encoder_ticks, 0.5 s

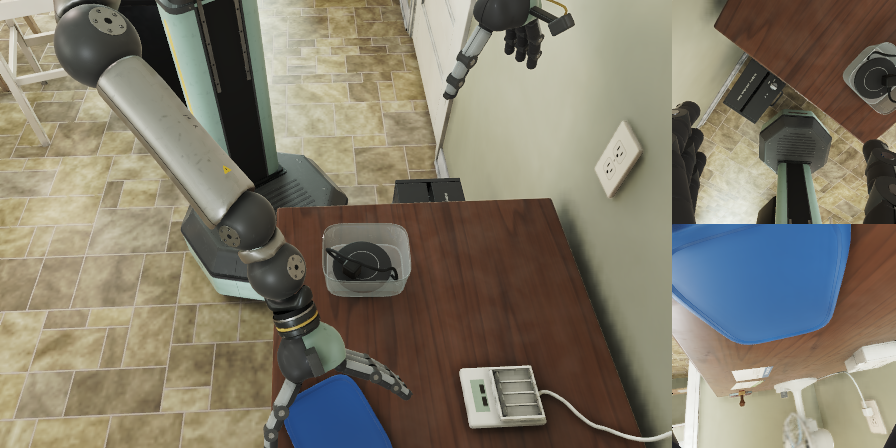R joints 77 24 -117 43 -21 -12 43, 851 -316 70, 71 -8 -70, 23 97 11, 126, tips 0 -98 129, 23 97 132, 0 97 132, -23 98 132. L joints 119 14 -122 73 -75 34 -124, 626 127 325, 0 0 -100, 0 -100 0, 126, tips 0 76 145, 23 -74 147, 0 -74 147, -23 -74 147. Torso joints 760. Camera 1020 -442 813, -48 35 -80, 59 81 0
2929,2321,719,2543,1809,1911,2533,126,0,-98,129,23,97,132,0,97,132,-23,98,132,3404,2203,659,2883,1197,2433,640,126,0,76,145,23,-74,147,0,-74,147,-23,-74,147,760

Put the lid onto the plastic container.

2857,2256,725,2400,1850,1961,2513,126,0,-86,138,23,84,141,0,83,141,-23,83,142,3404,2203,659,2884,1197,2433,640,126,0,76,145,23,-74,147,0,-74,147,-23,-74,147,760
